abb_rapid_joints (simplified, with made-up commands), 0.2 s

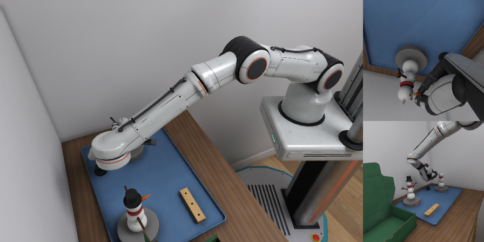R joints -26 64 54 -77 88 -73, 766 79 169, 20 -97 -10, 23 14 -96, 0, tips 22 52 176, 24 77 178, 9 64 89, -14 61 79, -31 60 72. Torso joints 583. Base. Camera 544 743 814, -2 -74 -67, -100 2 1
MoveAbsJ [-25.9,63.9,54.4,-77.2,87.6,-72.7], v10, fine, tool0;
g_MoveTo 0.0;
Set_thumb [22.1,52.4,176.3];
Set_index [23.8,77.0,178.5];
Set_middle [9.4,63.7,89.3];
Set_ring [-14.4,60.8,79.2];
Set_little [-31.4,59.7,72.0];
Set_torso [583.2];
Set_base [0.0,0.0,0.0];

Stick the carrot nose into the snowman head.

MoveAbsJ [-25.7,63.0,56.1,-77.1,86.8,-71.7], v40, fine, tool0;
Set_thumb [23.6,62.3,173.3];
Set_index [24.2,67.2,174.7];
Set_middle [9.3,63.6,89.1];
Set_ring [-14.7,60.8,79.1];
Set_little [-30.8,59.7,72.0];
Set_base [-0.1,0.1,0.0];
